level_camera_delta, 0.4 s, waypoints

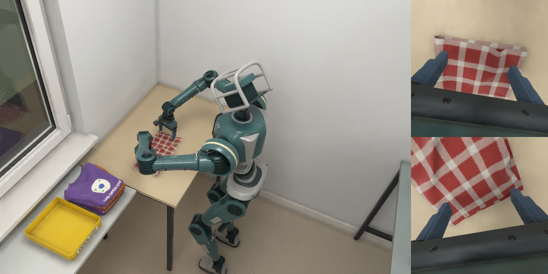R -116 1606 1637, -4 100 4, -79 -5 62, 95. L -213 1604 1384, 3 100 -2, -90 4 43, 96. Base. Camera 1649, 5 70 71, 100 -7 0

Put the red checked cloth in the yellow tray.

R469479497498535496494 L524479504507465508492 B500500500
